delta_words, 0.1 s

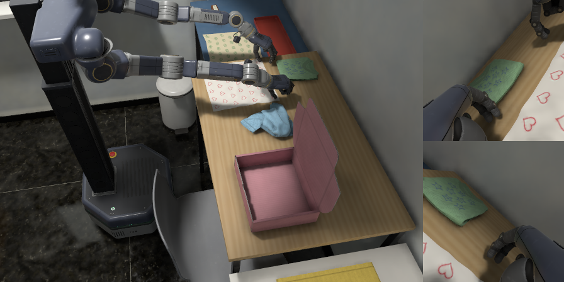R 283 1111 1163, 25 96 9, 91 -26 32, 37, tips 15 21 124, 23 73 125, 6 73 125, -10 40 66, -22 39 59. L 238 1115 1396, 21 97 -7, -93 22 30, 37, tips 15 -21 124, 24 -73 125, 6 -73 125, -10 -40 66, -22 -39 59. Base. Camera 1996, -1 78 63, 100 1 0

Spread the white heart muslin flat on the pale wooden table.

R right 1 up 1 tipaway 0 close 2t500502500i500498500m500498500r500500500l500500500 L left 1 down 1 away 1 tipaway 0 close 1t500499500i500502500m500502500r500500500l501499499 B500500500
